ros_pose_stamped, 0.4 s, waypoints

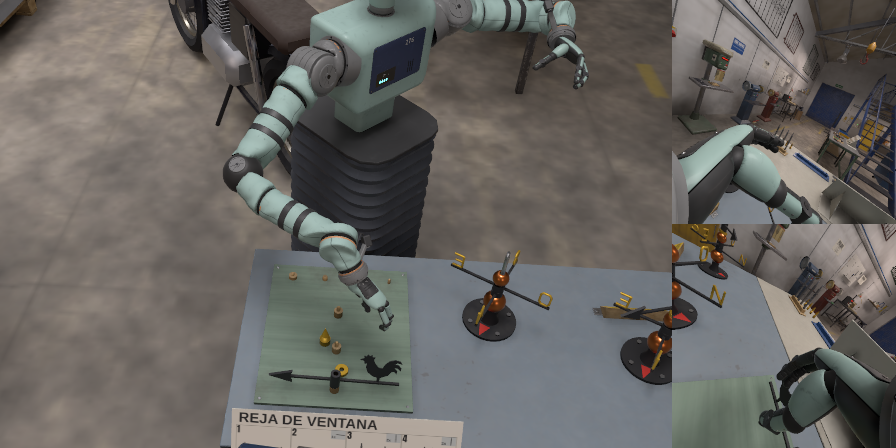R 476 -437 930, 0 13 -99, 100 -4 0, 41, tips 13 12 105, 20 66 105, 5 67 106. L 452 117 1322, 13 -94 -31, -99 -13 -3, 81, tips 13 10 103, 18 -89 104, 3 -89 105. Base. Camera 1112 -1195 2124, -52 51 -68, 67 74 4
right_pose: {position: {x: 0.4755, y: -0.4372, z: 0.9296}, orientation: {x: -0.720, y: -0.691, z: -0.048, w: 0.048}}
right_gripper: {position: 0.0414}
right_thumb: {thumb_x: 0.0128, thumb_y: 0.0122, thumb_z: 0.1047}
right_index: {index_x: 0.0201, index_y: 0.0660, index_z: 0.1053}
right_middle: {middle_x: 0.0050, middle_y: 0.0665, middle_z: 0.1057}
left_pose: {position: {x: 0.4518, y: 0.1175, z: 1.3220}, orientation: {x: 0.602, y: -0.539, z: 0.449, w: 0.380}}
left_gripper: {position: 0.0806}
left_thumb: {thumb_x: 0.0127, thumb_y: 0.0103, thumb_z: 0.1033}
left_index: {index_x: 0.0178, index_y: -0.0890, index_z: 0.1043}
left_middle: {middle_x: 0.0034, middle_y: -0.0895, middle_z: 0.1053}
base: {forward: 0.0000, left: 0.0000, turn_left: 0.000}

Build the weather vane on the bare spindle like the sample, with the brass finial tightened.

right_pose: {position: {x: 0.4499, y: -0.5163, z: 0.8169}, orientation: {x: -0.696, y: -0.718, z: -0.002, w: 0.003}}
right_gripper: {position: 0.0416}
right_thumb: {thumb_x: 0.0127, thumb_y: 0.0125, thumb_z: 0.1047}
right_index: {index_x: 0.0201, index_y: 0.0658, index_z: 0.1053}
right_middle: {middle_x: 0.0049, middle_y: 0.0664, middle_z: 0.1057}
left_pose: {position: {x: 0.4519, y: 0.1174, z: 1.3219}, orientation: {x: 0.602, y: -0.539, z: 0.450, w: 0.380}}
base: {forward: 0.0001, left: 0.0000, turn_left: 0.000}
